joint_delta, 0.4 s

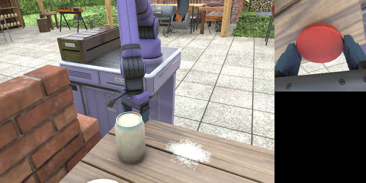R joints 80 44 14 107 -18 31 -129, 437 -625 937, 1 0 -100, -96 28 -1, 78. Camera 746 -1164 1358, -43 78 -46, 89 46 -5

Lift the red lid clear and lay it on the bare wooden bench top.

R486542482495485459514490
